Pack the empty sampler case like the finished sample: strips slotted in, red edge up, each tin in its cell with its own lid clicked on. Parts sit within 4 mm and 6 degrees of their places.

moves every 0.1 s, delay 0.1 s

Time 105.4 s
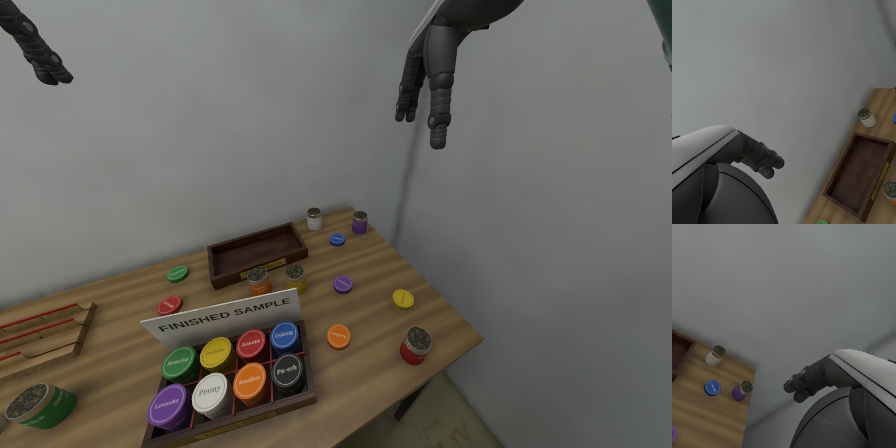C538 R528520329500600500492500600096t515488623i521606624m504606625e590513298 L428505309500600500508499400096t515512623i521394624m504394625e384508260 E495539

hold
hold
hold
hold
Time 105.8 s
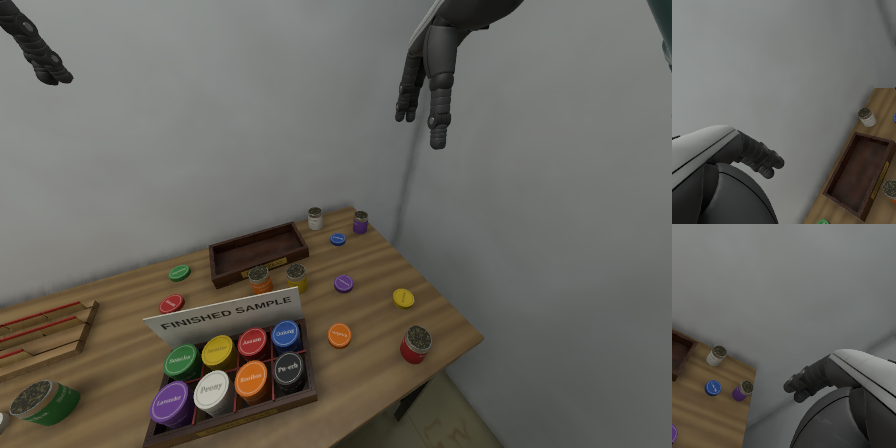C538 R528520329500600500492500600096t515488623i521606624m504606625e590513298 L428505309500600500508500400096t515512623i521394624m504394625e384508260 E495539

hold
hold
E503500
E520501
E550501
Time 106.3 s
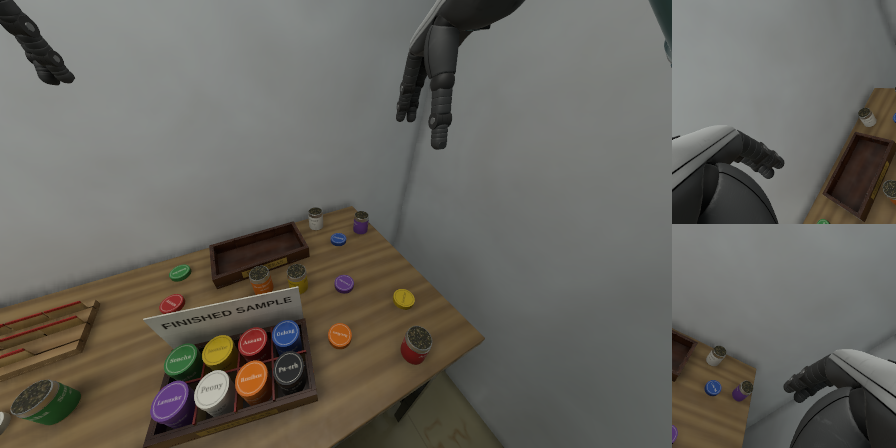C538 R529520328500600500493500600096t515488623i521606624m504606625e590513297 L428505309500600500508500400096t515512623i521394624m504394625e385508261 E496539

E584502
E612503
E626504
E623504
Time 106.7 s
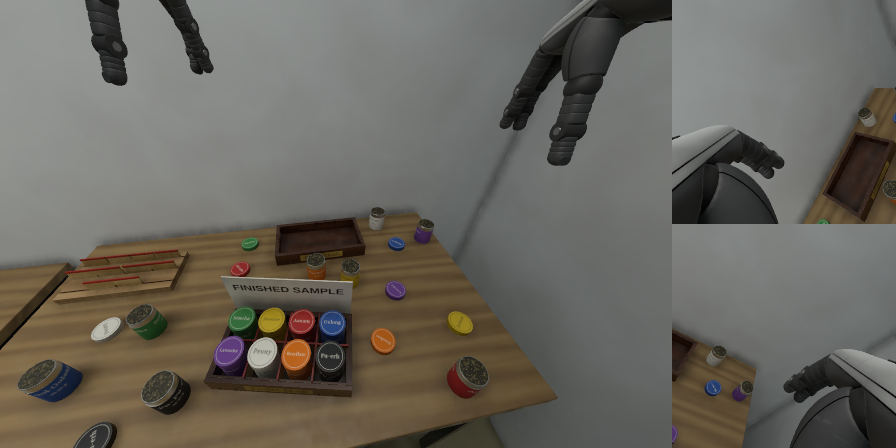C539 R562520312500600500529500596096t515488623i521606624m504606625e608512261 L461505330500600500472500404096t515512623i521394624m504394625e403508301 E517539

E603503
E570502
hold
hold
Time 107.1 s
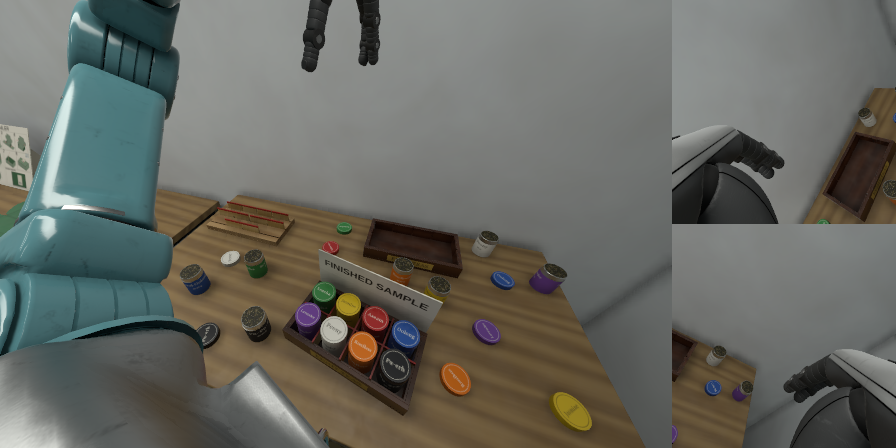C539 R590519280500600500566500575096t515488623i521606624m504606625e612512214 L506504338500600500435500424096t515512623i521394624m504394625e441507335 E541540

hold
hold
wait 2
L499501501m500501500
L494508506500499500500t500494501i500506501m500506500e490504500
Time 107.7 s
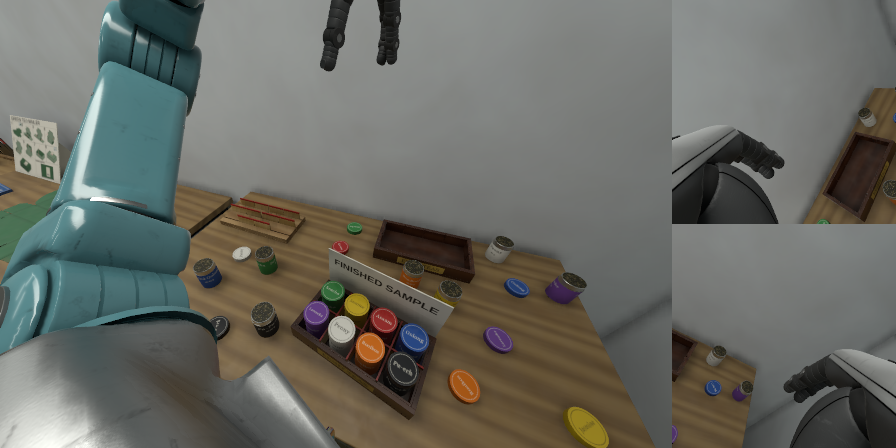C540 R592519277500600500568500573096t515488623i521606624m504606625e611512211 L509504338500600500432500426096t515512623i521394624m504394625e444507337 E543540

L489517513500498500500t500489501i500511501m500512500e481512502
L482526521500497500500t500488501i500512501m500512500
L477532526500497500500t500487500i500512500m500512500
L474536529500497500500t500488500i500511500m500512500
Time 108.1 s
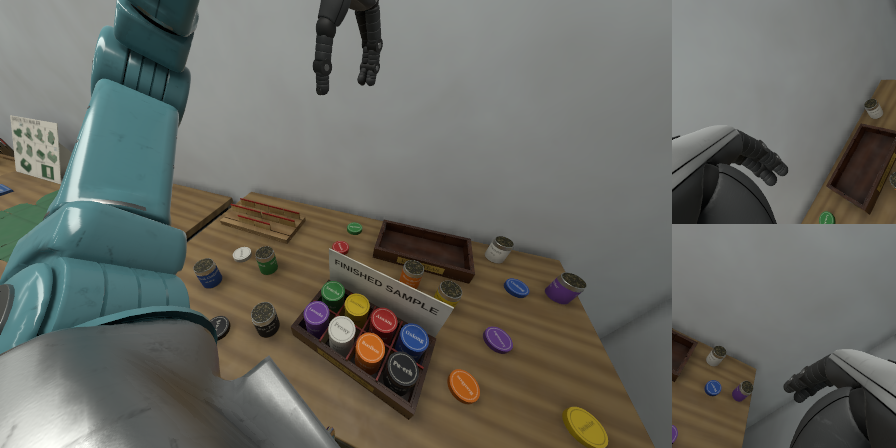C540 R592520277500600500568500573096t515488623i521606624m504606625e611512211 L504513344500600500435500424079t515500624i521407626m504406625e438512338 E543540

L474537530500497500500t500488500i500511500m500512500
L474537530500496500500t500488500i500511500m500512500
L474537529500496500500t500489500i500511500m500512500
L474537529500496500500t500490500i500512500m500512500
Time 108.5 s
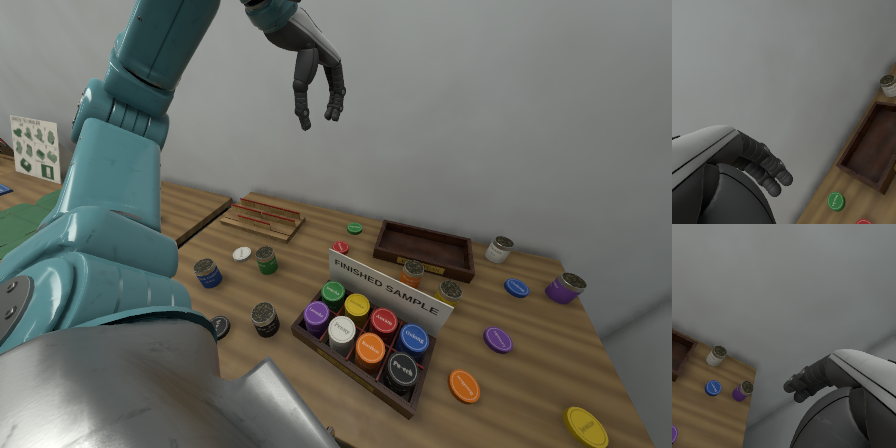C540 R592520277500600500568500573096t515488623i521606624m504606625e611512211 L492530358500600500439500421046t515484624i521423626m504423625e421528336 E543540

L474537530500496500500t500491500i500513500m500512500
L474537530500496500500t500491500i500506500m500505500
L474538530500496500500t500497500i500505500m500505500
L474538530501496500500t500496500
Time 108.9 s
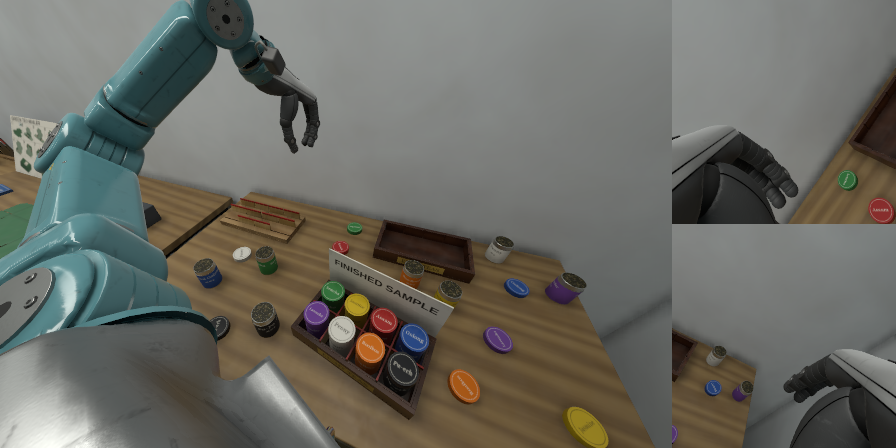C540 R592520277500600500568500573096t515488623i521606624m504606625e611512211 L481546371500600499443499418026t515474625i521434626m504433625e409536329 E543540

L474537530501497500500t500498499i500504499m500502499
L474537529500497500500t500491498i500506498m500503499
L474537529500496500500t500499500i500501500m500501500
L474537530501496500500t500495499i500502500m500502500
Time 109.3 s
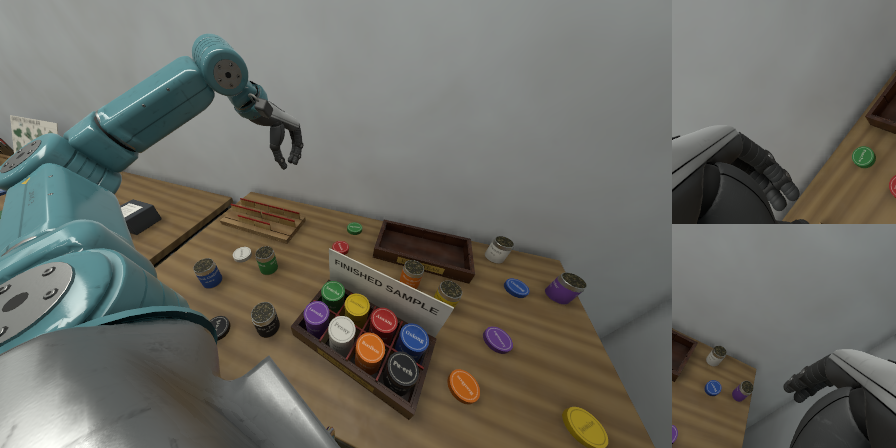C540 R592520277500600500568500573096t515488623i521606624m504606625e611512211 L470562383500600499448499415016t515469623i521439625m504437625e402540323 E543540

L474537530501496500500t501493498i500504499m500503499e492506492
L474537530501496500500t500501500i500498500m500499500e494506495
L474538530500496500500e497504498
L474537530500496500500t499506502e499502500
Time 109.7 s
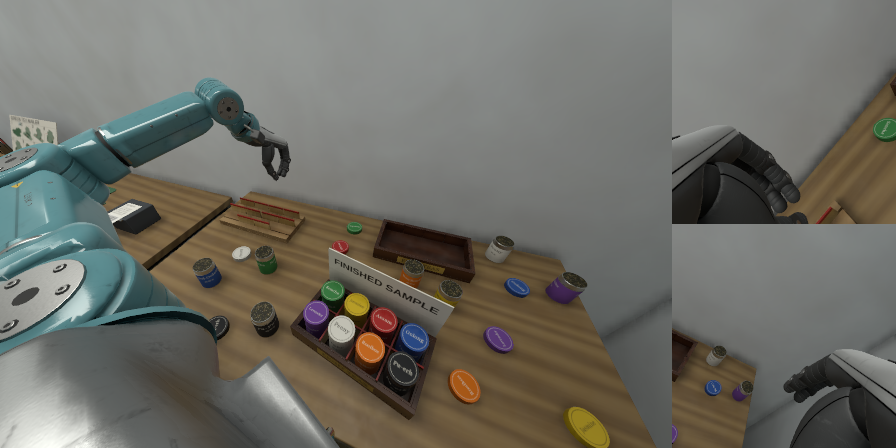C540 R592519277500600500568500573096t515488623i521606624m504606625e611512211 L460575394500600500452500412013t516467623i521439625m504437625e400541321 E543540

L474537529501496500500e501501503
L474538530501496500500e505502505
L474538530501496500500
L475538530500497500500
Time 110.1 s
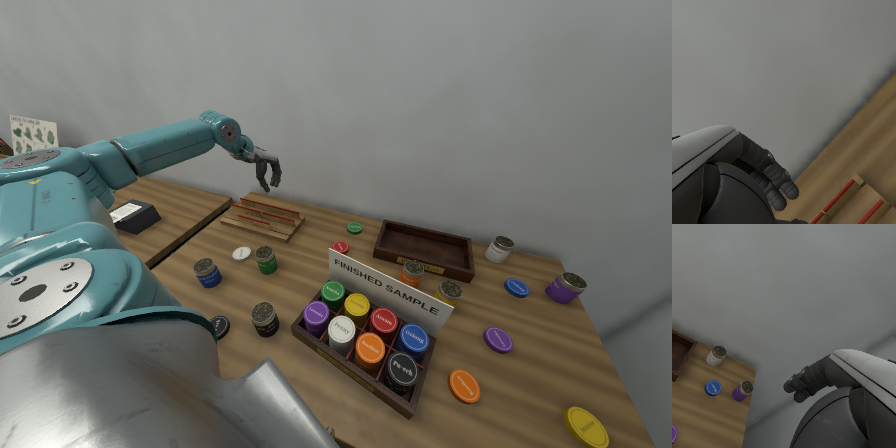C540 R592519277500600500568500573096t515488623i521606624m504606625e611512211 L449591407500600500457500410020t515471624i521436625m504436625e401542322 E543540

L475537529500497500500
L476536529501496500500
L477534527501496500500
L482527522501497500500
